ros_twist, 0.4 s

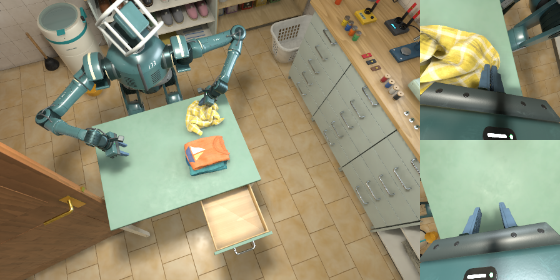R 438 -167 951, -1 39 -92, 100 5 1, 40. L 197 273 818, -17 -50 -85, -93 36 -2, 4. Base. Camera 1015 108 2184, -39 11 -92, 26 97 0

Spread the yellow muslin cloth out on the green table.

right_twist: {linear: {x: -0.005, y: -0.001, z: 0.004}, angular: {x: 0.03, y: 0.01, z: -0.01}}
right_gripper: {position: 0.040}
left_twist: {linear: {x: -0.002, y: 0.000, z: 0.013}, angular: {x: 0.00, y: 0.01, z: 0.00}}
left_gripper: {position: 0.005}
cmd_vel: {linear: {x: 0.000, y: 0.000}, angular: {z: 0.000}}
